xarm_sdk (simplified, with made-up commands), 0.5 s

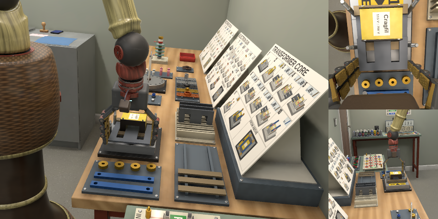R 352 -430 51, 6 13 -99, 91 -42 0, 119. Base. Camera 113 -1156 498, 39 83 -41, 92 -39 9
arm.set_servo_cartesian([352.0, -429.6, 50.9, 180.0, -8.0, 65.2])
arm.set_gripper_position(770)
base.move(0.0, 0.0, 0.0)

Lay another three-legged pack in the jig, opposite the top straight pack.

arm.set_servo_cartesian([360.2, -411.3, 51.2, 180.1, -8.0, 65.2])
arm.set_gripper_position(835)
base.move(0.1, 0.1, 0.0)
